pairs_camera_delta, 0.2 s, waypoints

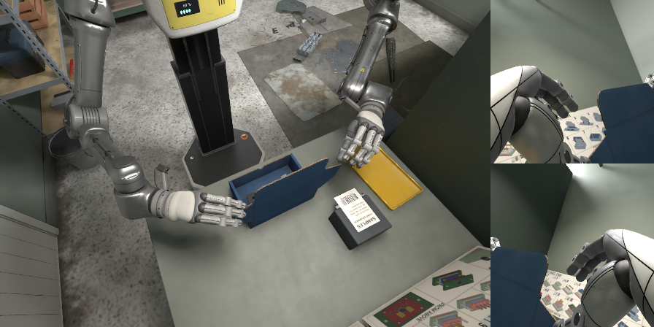R -28 105 562, 88 25 40, 44 -13 -89, 62, tips 12 12 134, 25 90 135, 7 90 135, -12 90 131. L 254 -17 623, -52 85 10, 5 -9 100, 61, tips 12 -12 134, 25 -89 136, 6 -90 135, -11 -90 131. Base. Camera 766, -3 -51 -86

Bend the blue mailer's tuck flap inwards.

R: position x=+25 y=-11 z=+5 rotation rx=-0.2 ry=+0.0 rz=+0.3 grip=+1 thumb thumb_x=+0 thumb_y=+0 thumb_z=+0 index index_x=+0 index_y=+0 index_z=+0 middle middle_x=+0 middle_y=+0 middle_z=+0 ring ring_x=+0 ring_y=+0 ring_z=+0 | L: position x=-26 y=+11 z=-6 rotation rx=+0.0 ry=+0.0 rz=-0.3 grip=+1 thumb thumb_x=+0 thumb_y=+0 thumb_z=+0 index index_x=-1 index_y=+0 index_z=+0 middle middle_x=+0 middle_y=+0 middle_z=+0 ring ring_x=+0 ring_y=+0 ring_z=+0 | base forward=+0 left=+0 turn_left=+0.0
